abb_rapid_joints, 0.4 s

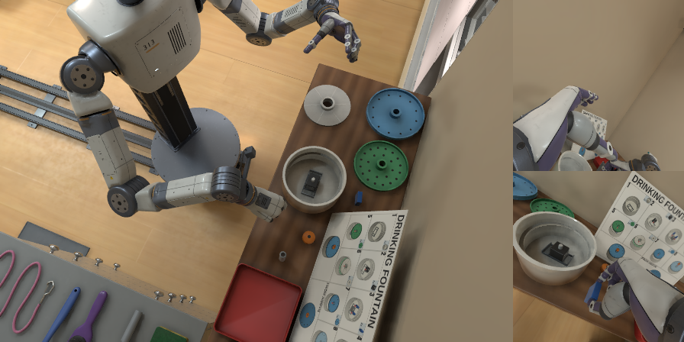R joints 46 25 -38 98 42 -82 25, 609 -92 98, -5 13 -99, 94 35 0, 18, tips 15 23 124, 15 69 125, 7 44 64, -10 41 57, -21 40 52. L joints 8 23 26 125 94 -51 33, 485 255 354, 29 -96 5, -86 -28 -42, 96, tips 15 12 123, 21 -106 124, 4 -106 125, -13 -107 122, -28 -104 102. Torso joints 705. Base. Camera 800 -304 1177, -26 22 -94, 73 69 -4
T_ROB_R: MoveAbsJ [46.1,24.5,-37.7,97.8,41.6,-81.5,24.6], vmax, fine, tool0;
T_ROB_R: g_MoveTo 18.5;
T_ROB_R: Set_thumb [15.1,23.1,124.1];
T_ROB_R: Set_index [15.0,69.1,125.3];
T_ROB_R: Set_middle [6.7,44.1,64.0];
T_ROB_R: Set_ring [-10.0,41.2,57.2];
T_ROB_R: Set_little [-21.3,39.9,52.3];
T_ROB_L: MoveAbsJ [8.2,23.4,26.3,125.0,93.7,-50.6,33.2], vmax, fine, tool0;
T_ROB_L: g_MoveTo 96.0;
T_ROB_L: Set_thumb [15.0,12.0,123.1];
T_ROB_L: Set_index [21.1,-105.6,124.2];
T_ROB_L: Set_middle [4.0,-106.2,125.3];
T_ROB_L: Set_ring [-12.6,-106.9,121.5];
T_ROB_L: Set_little [-28.1,-104.4,102.2];
Set_torso [704.7];
Set_base [0.0,0.0,0.0];

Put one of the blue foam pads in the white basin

T_ROB_R: MoveAbsJ [49.1,23.7,-37.2,98.4,42.8,-85.1,25.7], vmax, fine, tool0;
T_ROB_R: g_MoveTo 3.6;
T_ROB_R: Set_thumb [16.3,34.9,121.3];
T_ROB_R: Set_index [16.5,57.4,122.5];
T_ROB_R: Set_middle [6.7,45.1,62.4];
T_ROB_R: Set_ring [-10.2,42.4,55.9];
T_ROB_R: Set_little [-21.4,41.2,51.1];
T_ROB_L: MoveAbsJ [8.2,23.4,26.3,125.0,93.8,-50.7,33.2], vmax, fine, tool0;
Set_base [-0.1,0.0,0.0];
